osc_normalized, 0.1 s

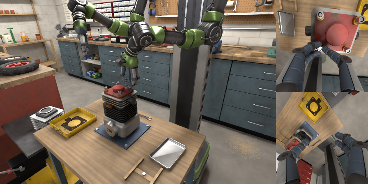R 534 -334 385, 0 0 -100, -59 -81 0, 70, tips 0 -45 145, 12 43 147, -12 43 146. L 510 -66 254, 10 0 -99, 1 -100 0, 0, tips 0 8 144, 12 -9 147, -12 -9 145. Base. Camera 1027 395 549, -70 -56 -44, -61 79 -4

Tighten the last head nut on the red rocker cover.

[0.000, 0.000, 0.000, 0.000, 0.000, 0.000, -0.12, 0.000, 0.000, 0.000, 0.000, 0.000, 0.000, 0.000, 0.000, 0.000, 0.003, -0.002, 0.000, 0.001, 0.012, 0.060, 1.00, 0.000, 0.007, 0.006, 0.000, -0.007, 0.004, 0.000, 0.000, 0.000, 0.000, 0.000, 0.000]
